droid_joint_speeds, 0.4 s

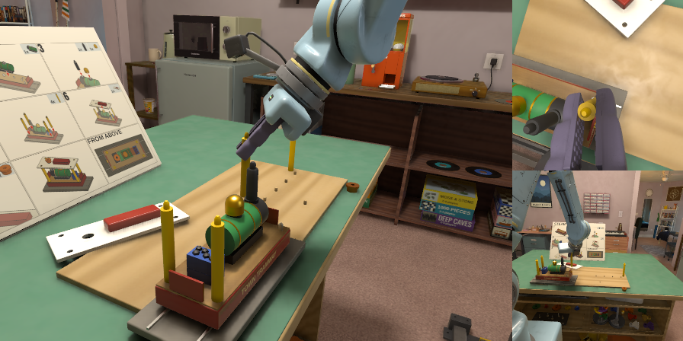R joints 9 28 -11 128 91 37 32, 542 -65 149, 56 28 -78, 46 -89 1, 10. Torso joints 505. Camera 326 352 295, 40 -84 -36, -89 -45 4

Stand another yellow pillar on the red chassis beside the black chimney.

[-0.05, 0.06, 0.00, 0.05, 0.23, 0.01, -0.21, 0.92, 0.000]
